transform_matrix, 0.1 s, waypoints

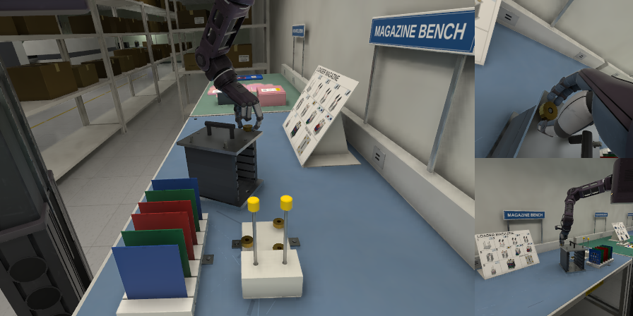R 433 -83 184, 0 0 -100, 45 -89 0, 33, tips 12 16 105, 20 62 105, 5 62 105, -9 34 50, -19 34 45. Base. Camera 78 -677 415, 43 80 -43, 87 -49 -6
matrix: 0.894 0.448 0.003 0.433 0.448 -0.894 -0.002 -0.083 0.002 0.003 -1.000 0.184; gripper: 0.033; thumb: 0.012 0.016 0.105; index: 0.020 0.062 0.105; middle: 0.005 0.062 0.105; ring: -0.009 0.034 0.050; little: -0.019 0.034 0.045
base: 0.000 0.000 0.000

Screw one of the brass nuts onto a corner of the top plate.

matrix: 0.797 0.604 0.002 0.433 0.604 -0.797 0.000 -0.082 0.001 0.001 -1.000 0.183; middle: 0.006 0.062 0.105; ring: -0.009 0.034 0.053; little: -0.018 0.033 0.048
